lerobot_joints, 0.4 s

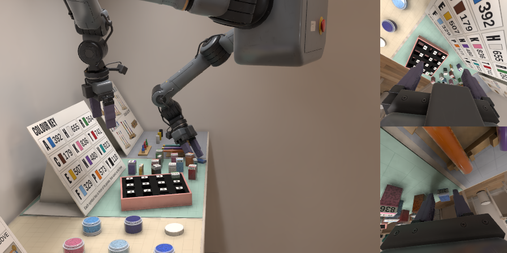R joints 66 17 -121 37 -79 32 -64, 413 -291 24, -56 7 -83, -12 -99 0, 44. L joints 105 40 -118 107 -58 7 -141, 483 167 265, 5 -19 -98, 88 -46 14, 94. Torso joints 628. Base. Camera -320 1110 533, 46 -85 -24, -88 -47 -1
{"right_j1.pos": 66.2, "right_j2.pos": 16.7, "right_j3.pos": -121.2, "right_j4.pos": 36.6, "right_j5.pos": -79.0, "right_j6.pos": 32.0, "right_j7.pos": -63.8, "right_grip.pos": 47, "left_j1.pos": 104.7, "left_j2.pos": 39.6, "left_j3.pos": -118.2, "left_j4.pos": 107.1, "left_j5.pos": -57.6, "left_j6.pos": 6.9, "left_j7.pos": -141.4, "left_grip.pos": 100, "t1.pos": 627.6, "forward.pos": 0.0, "left.pos": 0.0, "turn_left.pos": 0.0}

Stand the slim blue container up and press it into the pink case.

{"right_j1.pos": 66.5, "right_j2.pos": 16.2, "right_j3.pos": -124.0, "right_j4.pos": 36.8, "right_j5.pos": -77.3, "right_j6.pos": 34.3, "right_j7.pos": -62.7, "right_grip.pos": 20, "left_j1.pos": 104.7, "left_j2.pos": 39.6, "left_j3.pos": -118.2, "left_j4.pos": 107.2, "left_j5.pos": -57.6, "left_j6.pos": 6.9, "left_j7.pos": -141.3, "left_grip.pos": 100, "t1.pos": 627.5, "forward.pos": 0.0, "left.pos": 0.1, "turn_left.pos": 0.0}
